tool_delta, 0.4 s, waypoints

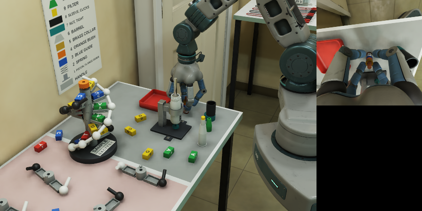R 79 686 1147, 0 100 0, 16 0 -99, 32, tips 0 -25 157, 26 0 157, 0 26 157, -25 0 157. Base. Camera 727, -2 52 86, 100 3 0

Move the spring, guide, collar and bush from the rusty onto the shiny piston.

R500501517500500500501t500499500i500500500m500500500r500500500 B500500500
